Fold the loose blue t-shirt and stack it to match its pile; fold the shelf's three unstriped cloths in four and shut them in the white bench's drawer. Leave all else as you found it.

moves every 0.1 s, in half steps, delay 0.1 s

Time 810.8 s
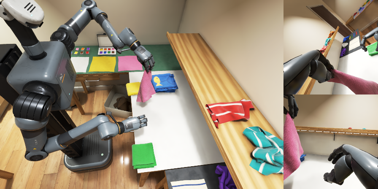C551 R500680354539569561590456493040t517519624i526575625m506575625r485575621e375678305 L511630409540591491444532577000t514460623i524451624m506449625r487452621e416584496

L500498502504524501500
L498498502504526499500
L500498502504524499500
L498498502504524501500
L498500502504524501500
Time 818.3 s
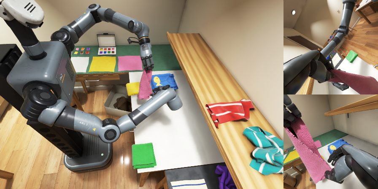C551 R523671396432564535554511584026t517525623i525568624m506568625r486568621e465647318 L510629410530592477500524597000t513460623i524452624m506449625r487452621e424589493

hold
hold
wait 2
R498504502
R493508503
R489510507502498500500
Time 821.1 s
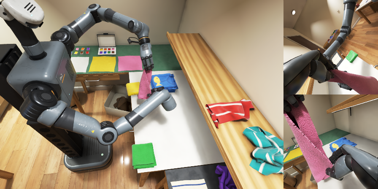C551 R518677400432564535553510584003t517535623i524557625m506553625r487554621e461652317 L510629410530592477500524597000t513460623i524452624m506449625r487452621e424589493

Ri500495500m500495500r500495500
Rt500504500i500495500r500496500
Rt500506500i499494499r500497500
hold
Rt501511497i499493498m500495498
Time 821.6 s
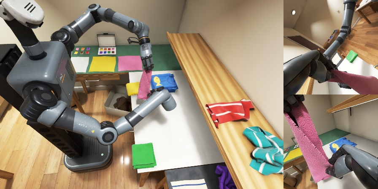C551 R518677400432564535553510584000t517535625i524552625m506550626r487548621e461652317 L510629410530592477500524597000t513460623i524452624m506449625r487452621e424589493

Rt503526490i499484494m500491495
Rt505538480i498477488m500487492
Rt506541478i498475488m500487492
Rm500487492
hold
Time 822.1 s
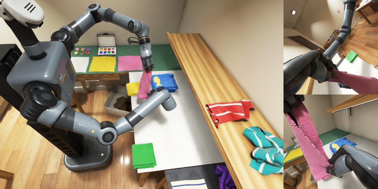C551 R518677400432564535553510584000t517538624i524551625m506549625r487548621e461652317 L510629410530592477500524597000t513460623i524452624m506449625r487452621e424589493

R499498496498502498500 L498500500502498500500
R497494492497504495500 L498500500502494500500
R498492486497504495500 L498498500500490500500
R496492485497504495500 L496498499500490502500
R496492483497504493500 L498498500500488502500
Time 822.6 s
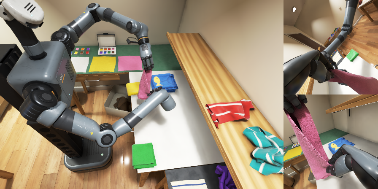C551 R517676397436568536556510582000t517538624i524551625m506549625r487548621e460653314 L510629410531593479494524597000t513460623i524452624m506449625r487452621e423588494

R497490481495504493500 L498500500502488502500
R497490481495506493500 L496500499502486502500e490482501
R497488481495506493500 L496500499502484502500
R495488479495504493500 L496500499502484502500
R493488479495504491500 L494500499502484502500
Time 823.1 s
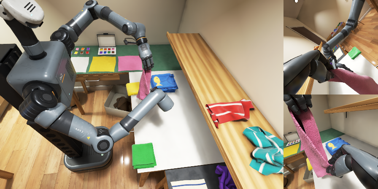C551 R517673392442574535561510579000t517538624i524551625m506549625r487548621e457654307 L509630410531594485480522595000t514460623i524452624m506449625r487452621e420584494

R495488479495506491500 L494500501502484502500
R493488477493506491500 L494500501500482502500
R491486477493506491500 L494498499500482502500
R491484477493508491500 L492500497502482502500
R491486477493508491500 L492500497502480502500e488480496
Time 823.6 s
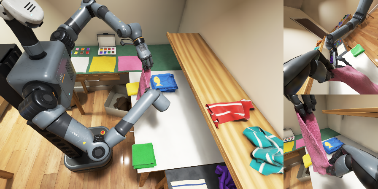C551 R515670386452581534567508574000t517538624i524551625m506549625r487548621e453655299 L508630411531595491464521591000t514460623i524452624m506449625r487452621e417580494

R489486476493506491500 L492500499501480504500e488480496
R489484476493506491500 L492502499501480506500
R489482476491506491500 L490504499501480506500
R489484476489504492500t506539479 L488506498501480506500
R489482476489504492500 L488510498501480506500
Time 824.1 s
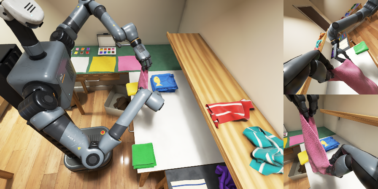C551 R513666379461587530571508570000t516538624i524551625m506549625r487548621e450654292 L505631410527596497446517583000t514460623i524452624m506449625r487452621e415577493

R488482474489504492500 L486512498503480507500
R486482472487504492500 L484512498503480508500
R484480471487504492500 L482514497501480508500
R484480473487504492500 L484516498501480506500
R481482475489504492500 L482518497503480507500
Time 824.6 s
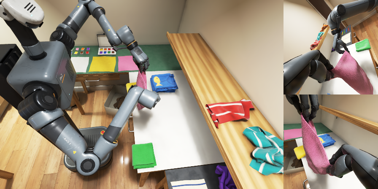C551 R509661371470593521575509565000t516538624i524550625m506549625r487548621e448651286 L501635410520598503431512571000t514460623i524452624m506449625r487452621e415577493

R481484477489504492500 L482518497503480508500
R481486479487504492500 L482516497501480508500
R480486481487504492500 L482516497501480506500
R480490485489504492500 L480516497503482508500e507494493
R479492489489504492500 L480518497503482508500e507492493
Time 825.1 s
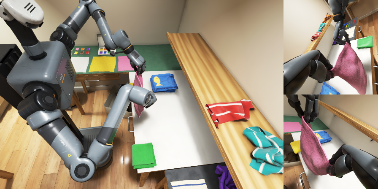C551 R504657365478597512579510561000t516538624i524550625m506549625r487548621e445649281 L495640409512599508418505557000t514460623i524452624m506449625r487452621e417577492

R477494489488502496500 L480518497501482508500
R475494490488502498500 L480518499501482510500
R477494493488504498500 L480518499501484508500
R477494493490502497500 L480518497501484508500
R475496492490502497500 L480520497501484508500
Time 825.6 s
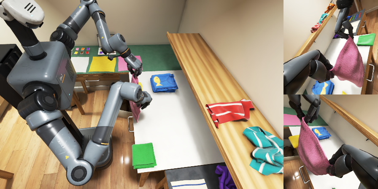C551 R498656362482598503581513558000t516538624i524550625m506549625r487548621e444646278 L489645409502599510410498543000t514460623i524452624m506449625r487452621e419576491

R475498492490502499500 L478520497501484508500
R475498492490502499500 L478518499501484508500
R475496494490502499500 L480518499501486506500
R475498494490502499500 L480518499501486506500
R476498497492502499500 L480518497501486506500
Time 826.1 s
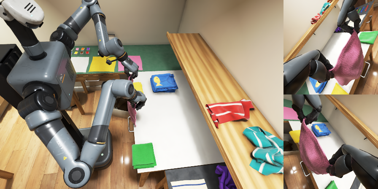C551 R491655360484599494582516555000t516538624i524550625m506549625r487548621e444644276 L484650408494599510405491529000t514460623i524452624m506449625r487452621e422577490

R478498497492504499500 L481518491501490506500e507464477
R478498497492502497500 L483516494501490506500e497414449
R480498497492500497500e499530520 L483514492501492506500e487386423
R480500497494500499500e493584562 L482512495501492506500e478380402
R486500498496502501500e491582565 L493504507502490502500e475408418
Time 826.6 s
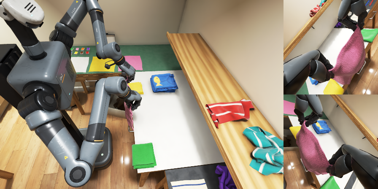C551 R486655359486598488583518552000t516538624i524550625m506549625r487548621e443652281 L478655406487599510403485521000t514460623i524452624m506449625r487452621e420555474

R494500499e493536533 L501498510e485460464
Le495490491
hold
hold
hold
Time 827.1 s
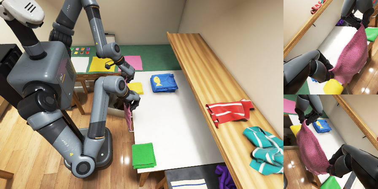C551 R485655359486598487584519551000t516538624i524550625m506549625r487548621e442657286 L478655408487599510403485518000t514460623i524452624m506449625r487452621e418550469

hold
hold
hold
hold
hold
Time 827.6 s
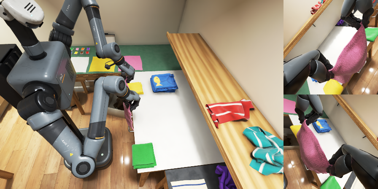C551 R485655359486598487584519551000t516538624i524550625m506549625r487548621e442657286 L478655408487599510403485518000t514460623i524452624m506449625r487452621e418550469

hold
hold
hold
hold
hold
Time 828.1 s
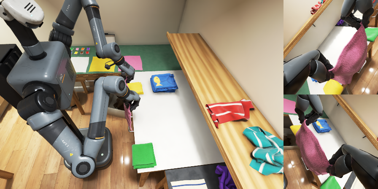C551 R485655359486598487584519551000t516538624i524550625m506549625r487548621e442657286 L478655408487599510403485518000t514460623i524452624m506449625r487452621e418550469

hold
hold
hold
hold
hold
